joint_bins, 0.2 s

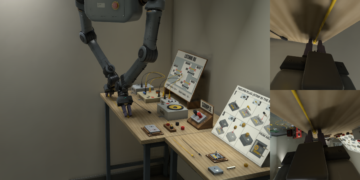R joints -13 1 -57 59 0 -95 14, -14 -92 838, -49 -51 -71, 72 -70 0, 20. L joints 32 21 -117 67 -11 -77 -16, 311 245 839, 49 51 -71, -72 70 0, 20. Torso joints 727. Base. Camera -1812 -1038 1580, 86 43 -27, 45 -89 0

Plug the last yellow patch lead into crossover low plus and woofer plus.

128 128 128 128 128 128 128 1 128 128 128 128 128 128 128 1 128 128 128 128
